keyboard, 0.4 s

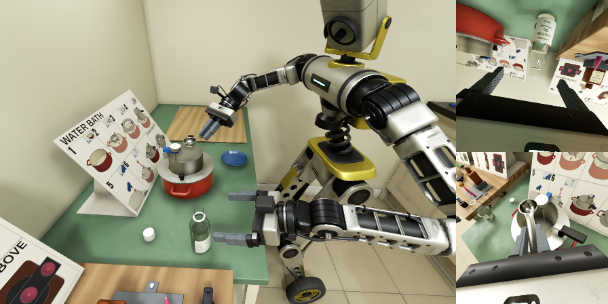R -70 351 641, -59 57 -58, -70 0 71, 16. L 11 385 323, -92 29 25, -26 0 -97, 110. Base. Camera 530, 2 55 84, 100 -3 0

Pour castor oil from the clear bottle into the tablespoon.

R> x7 L> d3 f4 s7 k1 q1 l1
